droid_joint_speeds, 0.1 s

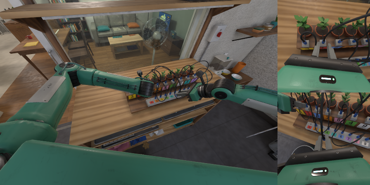R joints 88 70 -99 127 78 -37 8, 531 -202 164, 42 57 -71, 80 -60 -1, 11. L joints 83 21 -98 114 37 -97 108, 585 42 126, 68 16 -72, 24 -97 0, 25. Torso joints 696. Base. Head 6 49. Camera 134 6 604, 65 8 -76, 11 -99 0

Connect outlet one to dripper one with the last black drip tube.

[0.05, -0.40, 0.21, 0.48, -1.16, -0.80, 2.03, 1.00, 0.34, -0.04, 0.22, 0.47, 0.49, -0.46, 0.20, 0.77, -0.032, 0.000, 0.000, 0.00, 0.00, 0.00]
